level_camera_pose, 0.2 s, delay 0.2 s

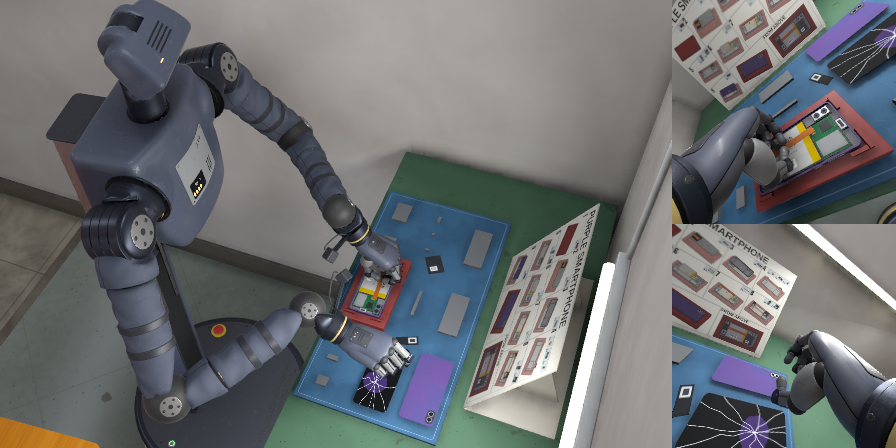R 56 1427 789, 44 90 -7, 77 -42 -48, 11, tips 18 28 107, 18 66 108, 7 43 74, -10 40 66, -21 39 60. L 36 1515 1054, 0 100 0, -93 0 37, 0, tips 17 -38 106, 19 -56 108, 7 -43 74, -10 -40 66, -22 -39 60. Camera 1548, -4 78 63, 100 5 0
R514857447544590493577458452011t500500500i500500500m500500500r500500500l500500500 L509879513500600500407500537000t500500500i500500500m500500500r500500500l500500500

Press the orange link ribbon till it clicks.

R514857447544590493577458452012m500500499 L509883513500600500407500537000t500499499i500501499
